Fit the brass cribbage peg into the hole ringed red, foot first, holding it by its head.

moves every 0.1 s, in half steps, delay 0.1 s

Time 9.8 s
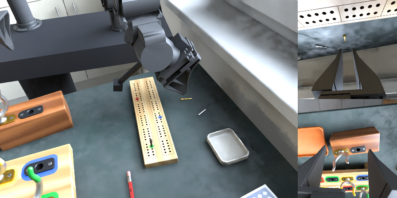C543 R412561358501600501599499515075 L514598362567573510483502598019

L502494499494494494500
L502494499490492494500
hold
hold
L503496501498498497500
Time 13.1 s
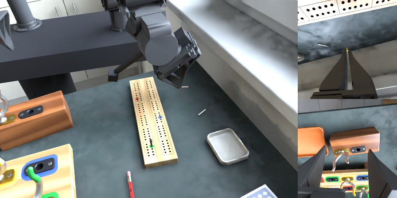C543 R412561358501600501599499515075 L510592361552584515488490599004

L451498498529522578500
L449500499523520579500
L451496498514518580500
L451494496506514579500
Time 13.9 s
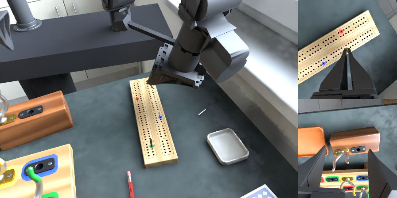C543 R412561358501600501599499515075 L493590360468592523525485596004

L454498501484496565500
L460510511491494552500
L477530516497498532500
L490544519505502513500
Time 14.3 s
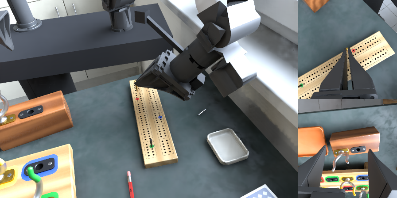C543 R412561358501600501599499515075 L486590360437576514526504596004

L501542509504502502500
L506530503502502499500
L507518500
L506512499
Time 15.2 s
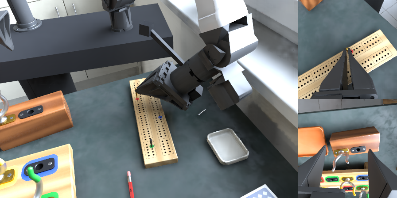C543 R412561358501600501599499515075 L485597361435574517527502596004

L502520508504502500500
L499520510
L499518510505502501500
L499514510505500501500
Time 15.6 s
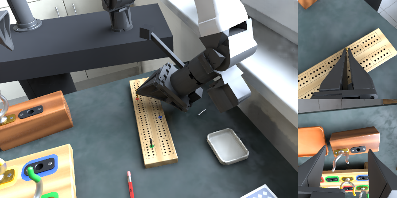C543 R412561358501600501599499515075 L486599362435574518528501596004

L495512512507500505500
L494510513507502505500
L493508516510502506500
L494504513510500506500
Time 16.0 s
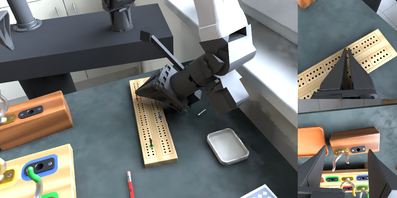C543 R412561358501600501599499515075 L485600363434572520528499596004

L494500513
hold
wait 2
L496500505501502497500
L499502498496502493500
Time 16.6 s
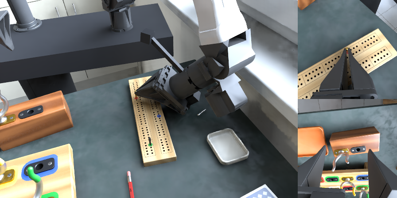C543 R412561358501600501599499515075 L484600364433571521528498596004

L502502499494500490500
L502502499494500490500
L504516500495502491500
L507528500
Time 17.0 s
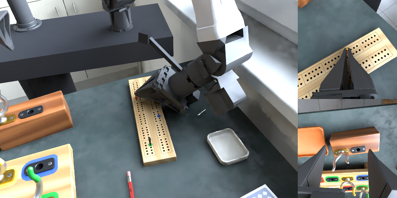C543 R412561357501600501599499515075 L484601364436574519528499596004

L509530499498504492500
L508528498
L506516499498502497500
L504504500499500498500
L503502501500500500500
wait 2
L500504500499502498516
hold
L503504501
hold
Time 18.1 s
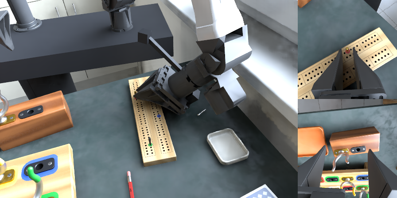C543 R412561358501600501599499515075 L484601364436574519528499596020

L503500501
L516480495
L527458491499500498500
L537434488
L537422488
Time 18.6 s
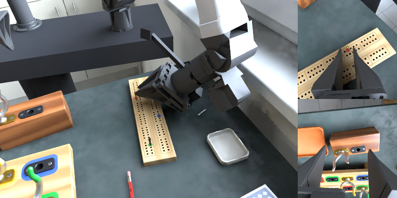C543 R412561358501600501599499515075 L487597363435573519527498596020

L532428491
L524446493496502498500
L517466497
hold
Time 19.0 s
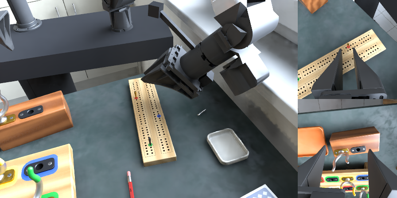C543 R412561358501600501599499515075 L491586362435574519527499596020

hold
hold
hold
hold
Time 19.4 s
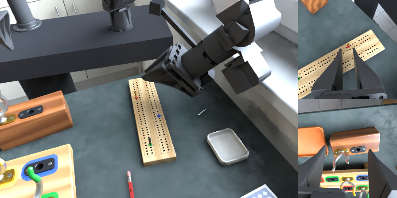C543 R412561358501600501599499515075 L491586362435573519527499596020

hold
hold
hold
hold
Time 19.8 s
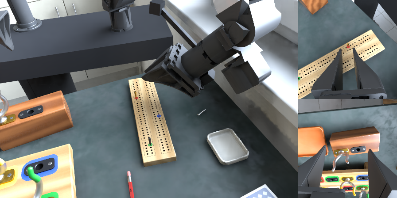C543 R412561358501600501599499515075 L491586362435573519527499596020

done
